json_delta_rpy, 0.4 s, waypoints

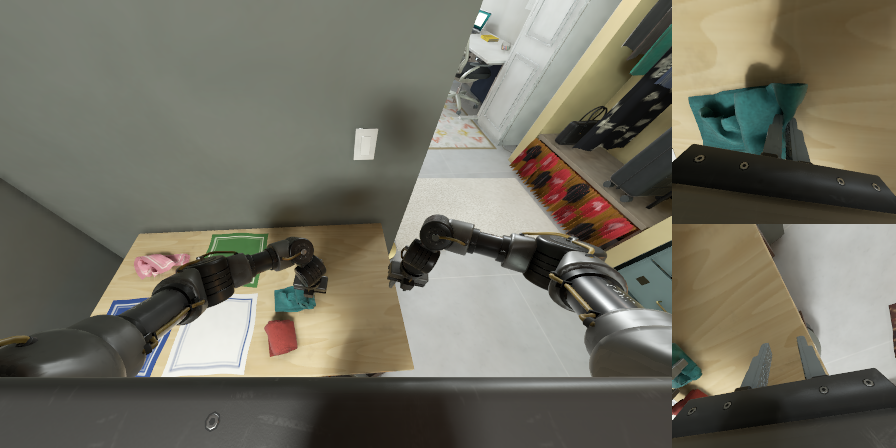R 427 -212 902, 2 7 -100, -21 -98 -8, 36. L 443 92 811, 8 8 -99, -13 -99 -9, 7. Base. Head 0 52. Camera 126 -1 1631, 61 0 -79, 0 -100 0

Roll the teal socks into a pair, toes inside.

{"right": {"position": {"x": 0.3, "y": 0.7, "z": 0.4}, "rotation": {"roll": -0.2, "pitch": -0.1, "yaw": -0.9}}, "left": {"position": {"x": -4.6, "y": 23.1, "z": 28.9}, "rotation": {"roll": -13.0, "pitch": 2.3, "yaw": 3.7}, "grip": 0.05}, "base": {"forward": 0.1, "left": 0.0, "turn_left": 0.0}}
